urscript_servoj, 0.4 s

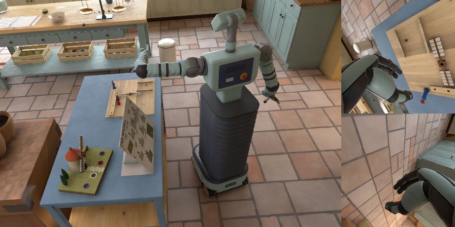R joints -10 21 9 54 -25 -42 31, 142 -597 595, -50 -61 -61, 86 -35 -36, 30, tips 13 18 105, 17 61 105, 4 60 106. L joints 22 94 -28 105 83 -69 -23, 441 549 1030, 18 78 -60, -56 59 59, 41, tips 12 -12 105, 18 -66 106, 3 -66 105. Torso joints 314. Base. Camera -1240 732 2134, 71 -18 -68, -31 -95 -6
servoj([-0.1793, 0.3744, 0.1527, 0.9447, -0.4329, -0.7381, 0.5362]) # right
rq_move(160) # right
set_thumb([0.013, 0.018, 0.105]) # right
set_index([0.017, 0.061, 0.105]) # right
set_middle([0.004, 0.060, 0.106]) # right
servoj([0.3850, 1.6472, -0.4880, 1.8292, 1.4403, -1.2049, -0.4037]) # left
rq_move(125) # left
set_thumb([0.012, -0.012, 0.105]) # left
set_index([0.018, -0.066, 0.106]) # left
set_middle([0.003, -0.066, 0.105]) # left
set_torso([0.314])
set_base([0.000, 0.000, 0.0000])

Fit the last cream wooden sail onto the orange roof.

servoj([-0.1787, 0.3737, 0.1521, 0.9458, -0.4323, -0.7403, 0.5360]) # right
set_index([0.017, 0.060, 0.105]) # right
servoj([0.4366, 1.5664, -0.5038, 1.6937, 1.5034, -1.2352, -0.4184]) # left
rq_move(126) # left
set_index([0.018, -0.066, 0.105]) # left
set_base([0.000, 0.000, -0.0006])
